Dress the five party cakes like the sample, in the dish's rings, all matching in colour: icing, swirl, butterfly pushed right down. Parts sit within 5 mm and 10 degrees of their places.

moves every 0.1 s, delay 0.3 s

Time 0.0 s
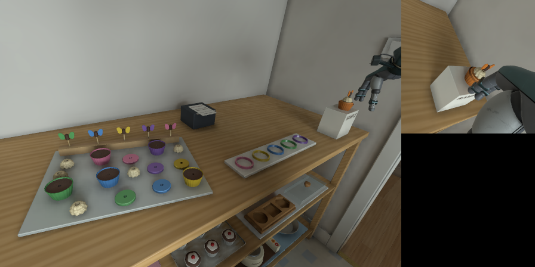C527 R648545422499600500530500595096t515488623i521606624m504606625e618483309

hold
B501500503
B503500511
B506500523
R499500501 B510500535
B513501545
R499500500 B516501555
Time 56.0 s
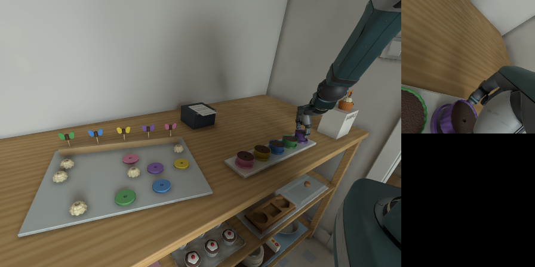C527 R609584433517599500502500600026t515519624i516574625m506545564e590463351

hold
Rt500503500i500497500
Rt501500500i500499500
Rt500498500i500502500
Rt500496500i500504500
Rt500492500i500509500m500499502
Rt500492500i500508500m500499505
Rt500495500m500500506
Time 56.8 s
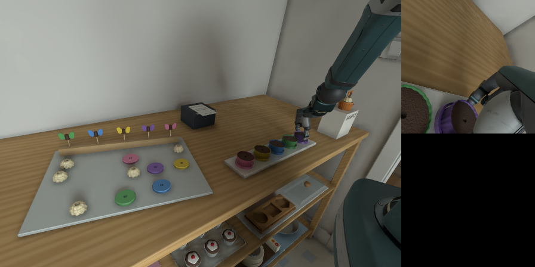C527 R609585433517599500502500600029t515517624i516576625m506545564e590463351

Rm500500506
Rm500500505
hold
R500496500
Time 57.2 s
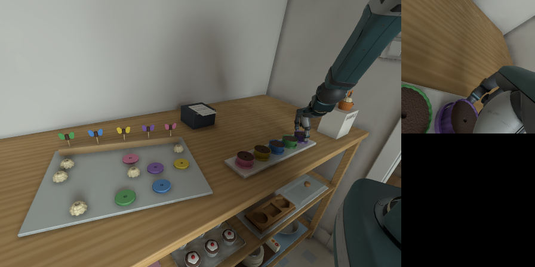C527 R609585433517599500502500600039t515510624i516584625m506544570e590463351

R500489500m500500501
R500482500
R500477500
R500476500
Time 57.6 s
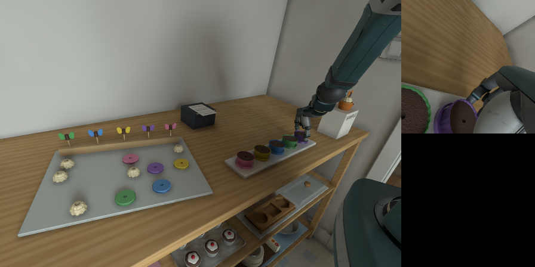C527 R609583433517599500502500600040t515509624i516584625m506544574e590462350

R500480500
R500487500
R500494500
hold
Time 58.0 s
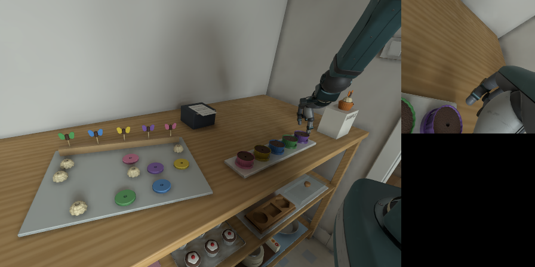C527 R609574433517599500502500600040t515509624i516584625m506543574e589457345

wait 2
Rt500498501i499504501
Rt500491501i499510501
Rt501484500i500517500
Rt500482498i500516498
Rt500487498
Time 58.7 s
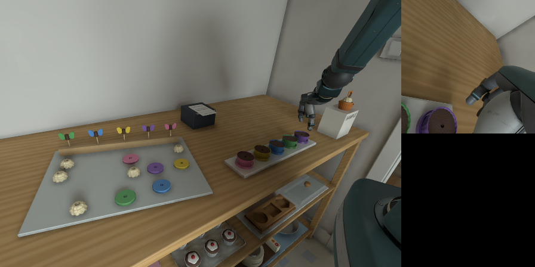C527 R609573433517599500502500600042t515508625i515587626m506543574e589457345

Ri500504499
hold
hold
R492500496500499500500t500505501i500495501
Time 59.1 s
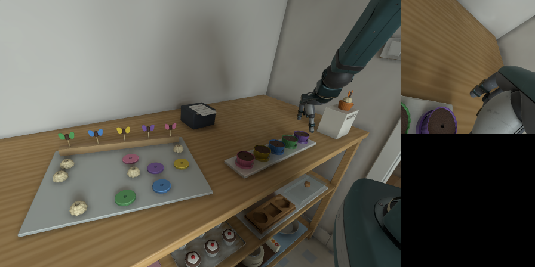C527 R609573433517599500502500600070t515489623i515603624m506543574e589457345

R483500492500497500500t500512502i500484500
R472499487500496501500t500514501i500484498
R463499484500495501500t500512498i500487492
R455500480500494502500t500510492i501489485
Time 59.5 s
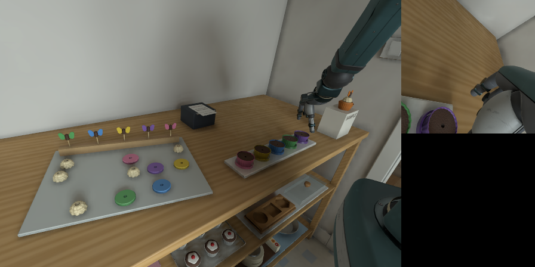C527 R607573432517599500500500600067t515491624i515602625m506543574e587456344

R451500479500493502500t500511485i500496492
R449500478500493502500t500509486i500497492
R447500477499492502500t500507498i500495497m500500499
R447500477499491502500t500499500i500498497m499500500
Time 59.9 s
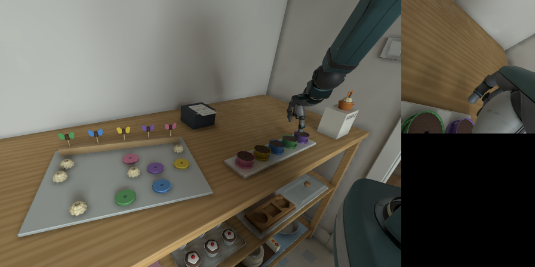C527 R591573425515599501493500600040t515507620i516581614m506543574e581451339

R447500477499491502500t500500497
R447500478499491502500t500499496m500500501
R446500477499490502500t500501497
R446500477499490502500t500500499
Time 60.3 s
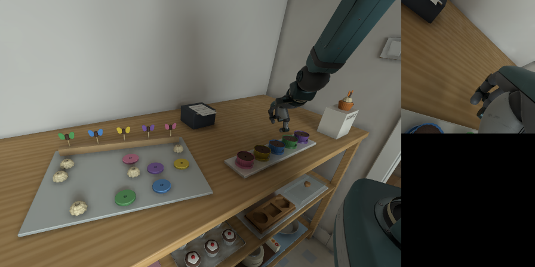C527 R570573415513599503480500598032t516514613i516578609m506543574e573448335

R446500477499490503500
R445500477499490503500
R445500477499489502500
R446500477499489502500
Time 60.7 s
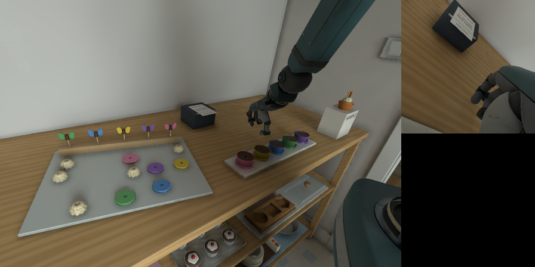C527 R549573406510599503467500594032t515515609i516579609m506543575e566446330

R446500477499489502500
R445500476499489502500
R445500476499489502500
R445500476498490502500
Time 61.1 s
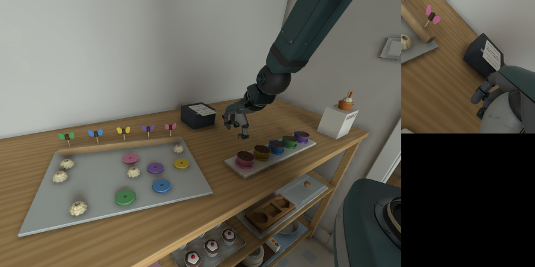C527 R528573397507600504453500588032t515514608i516579609m506544575e559446327

R446501476498490502500
R446501476499490502500
R446502476499490502500
R446507476499491502500
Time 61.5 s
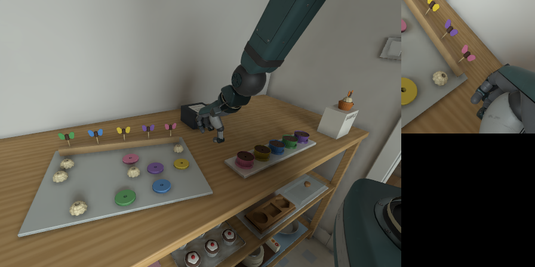C527 R506573388504600502440500580032t515514608i516579609m506544575e551447325

R448512477499491502500
R456519480499493502500
R467524485499495501500
R480524491499497501500
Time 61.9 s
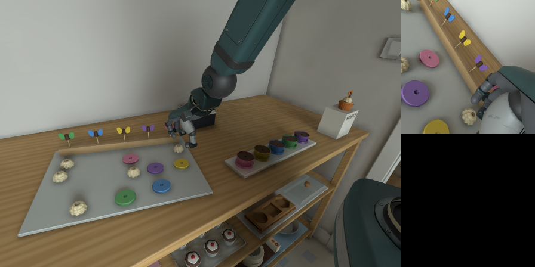C527 R485575379501600501429500570032t515514608i516579609m506544575e541450324

R489520495
R496512497
hold
hold
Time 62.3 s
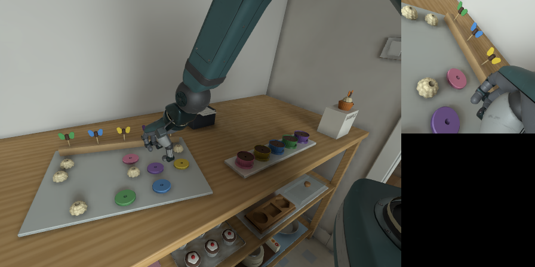C527 R474584374501600500424500565032t515514608i516579609m506544575e532457327

hold
R500505500
R500511500
R500516500
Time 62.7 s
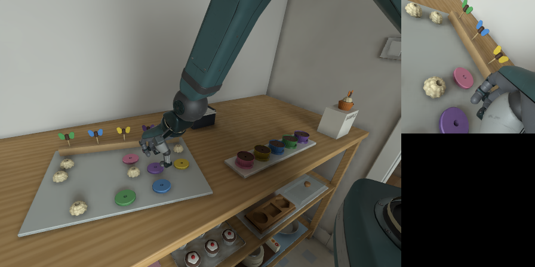C527 R473586373500600500424500565032t515514608i516579609m506544575e532458327

R499517501
R500514501
R500510500
hold
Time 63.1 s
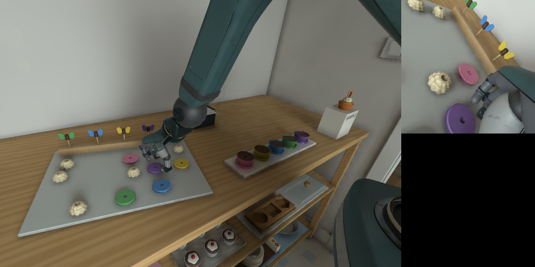C527 R473592373500600500424500565032t515514608i516579609m506544575e529461330

hold
hold
hold
Rt501501500i501499499
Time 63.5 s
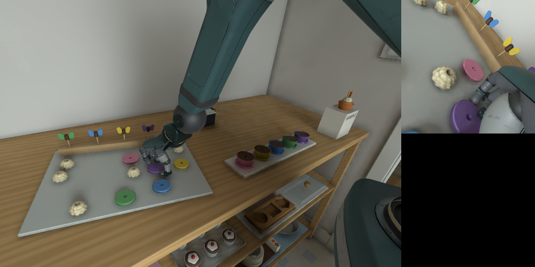C527 R473594373500600500424500566032t515514608i516579609m506544575e528463331

Rt501505499i501495499
hold
R500502500t501504499i500495500
Rt500501500i500498499m500500499
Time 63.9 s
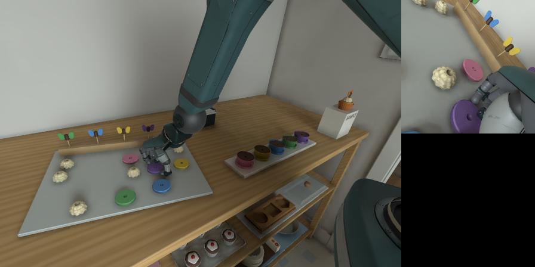C527 R473594373500600500424500566030t515516607i516578608m506544575e528463331

Rt500502500i500497499m500500497
hold
R501497500t501504499i501495499m500500497
R501491500t500504499m500500497
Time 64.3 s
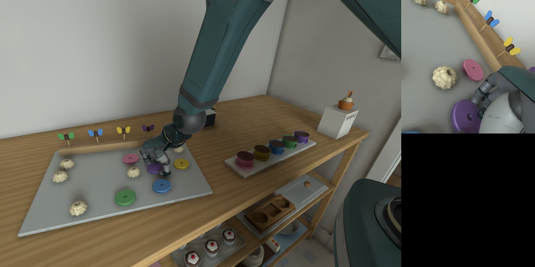C527 R473594373500600500424500565028t516517607i516576607m506544573e527463331

R504481502500501500500
R510473504500502500500m500500497
R521470509500505500500
R534473515500508500500m500500497
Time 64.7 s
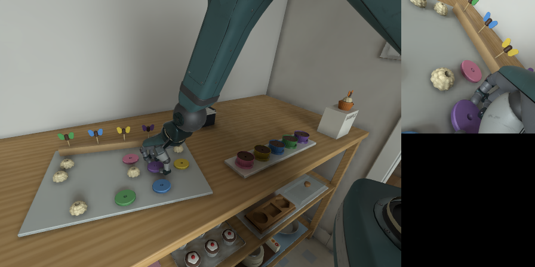C527 R474590373500600500425500566026t516518607i517575607m506544570e530460329

R545480520500510500500
R551488523500511499500m500500497
R553494525500512499500
R555498526500513500500
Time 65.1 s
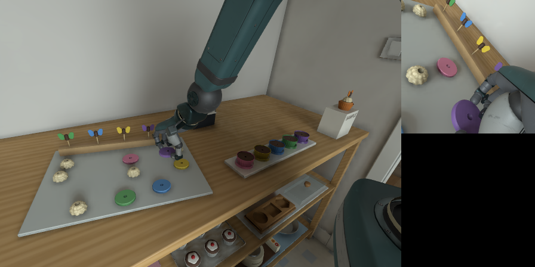C527 R486579379499600500432499573026t516518607i517575607m506544566e540452327

R556500526500514500500
R557500525500514500500
R557500526500514499500
R557500526500514499500
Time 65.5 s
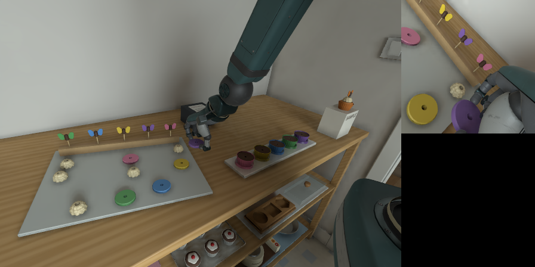C527 R508578388499600500447500585026t516518607i517575607m506544564e550449329

R557500526500514499500
R557500526500515500500
R558501526500515500500
R558501525500514499500
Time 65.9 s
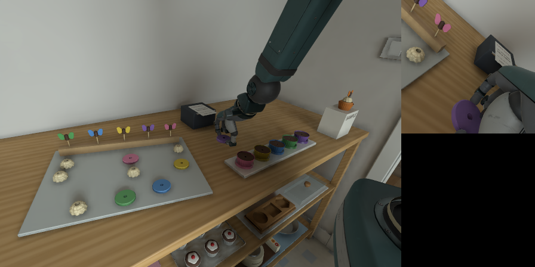C527 R530578398500600500465500594026t516518607i517575607m506544564e559448332

R558500525501513499500
R558500525501513499500
R558500525500513499500
R558501525500513500500
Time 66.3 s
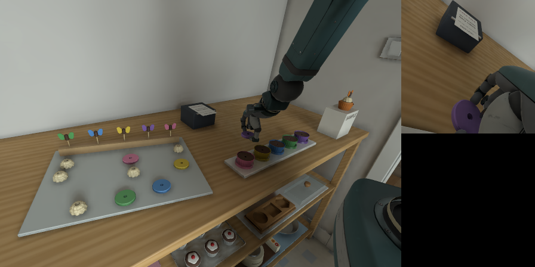C527 R552578408500600500485500599026t516518607i517575607m506544564e568449336

R558501525500513500500
R558500524500512499500
R558500524500511499500
R557501524501511499500
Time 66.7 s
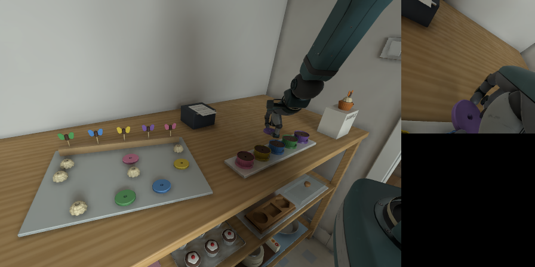C527 R575578418499600500503500600026t516518607i517575607m506544564e577452340

R554503523501510499500
R549504520500509499500
R539506516500507500500
R528508511
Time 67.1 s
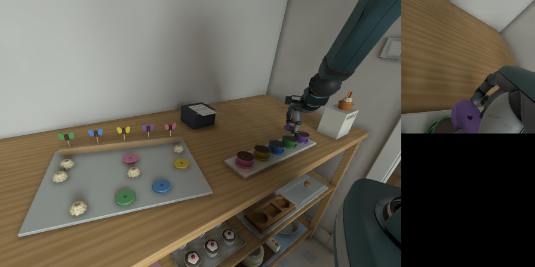C527 R597578428500600500519500598026t516518607i517575607m506544564e586456345

R517507506501502499500
hold
hold
R501500499
